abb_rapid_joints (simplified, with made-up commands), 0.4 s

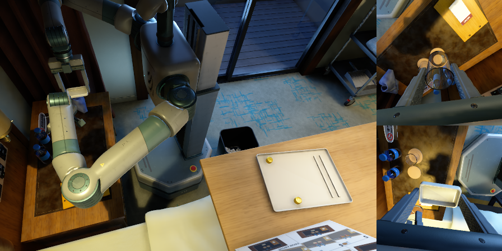R joints 104 42 -92 133 101 -76 6, 439 -113 886, 2 21 -98, -100 10 0, 89. L joints 87 30 -87 122 77 -84 54, 532 49 807, 19 -16 -97, 63 78 0, 56. Torso joints 547. Base. Camera 329 747 1769, -28 -48 -83, -92 39 9
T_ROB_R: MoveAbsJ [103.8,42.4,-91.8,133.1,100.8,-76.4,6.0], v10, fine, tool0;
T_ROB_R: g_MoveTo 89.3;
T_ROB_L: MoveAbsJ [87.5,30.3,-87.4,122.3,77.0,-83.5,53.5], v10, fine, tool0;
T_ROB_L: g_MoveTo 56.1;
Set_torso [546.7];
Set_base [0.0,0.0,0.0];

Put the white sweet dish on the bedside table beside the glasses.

T_ROB_R: MoveAbsJ [103.9,42.5,-91.7,133.1,101.0,-76.4,6.0], v10, fine, tool0;
T_ROB_R: g_MoveTo 82.4;
T_ROB_L: MoveAbsJ [78.8,19.8,-93.2,105.6,64.8,-78.7,60.1], v400, fine, tool0;
T_ROB_L: g_MoveTo 48.1;
Set_base [-0.1,-0.1,0.0];
